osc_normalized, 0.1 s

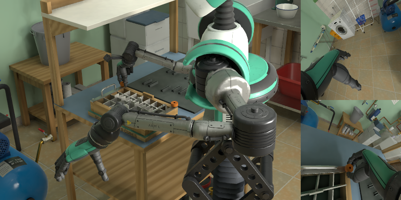R 492 -473 892, 0 0 -100, 51 -86 0, 20, tips 10 28 124, 25 63 125, 6 63 125, -10 43 57, -22 41 52. L 336 449 1069, 0 0 -100, -100 0 0, 96, tips 15 12 123, 21 -106 124, 4 -106 125, -13 -107 122, -28 -104 102. Base. Camera -84 1411 1833, 21 -86 -47, -98 -22 -3

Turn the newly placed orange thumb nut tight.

[0.001, -0.002, 0.000, -0.010, 0.006, -0.085, 0.90, 0.000, 0.000, 0.000, 0.000, 0.000, 0.000, 0.000, 0.000, 0.000, 0.000, 0.000, 0.000, 0.000, 0.000, 0.000, 0.000, 0.000, 0.000, 0.000, 0.000, 0.000, -1.00, 0.000, 0.000, 0.000, 0.000, 0.000, 0.000, 0.000, 0.000, 0.000, 0.000, 0.000, 0.000, 0.000, 0.000, 0.000, 0.000, 0.000, 0.000]
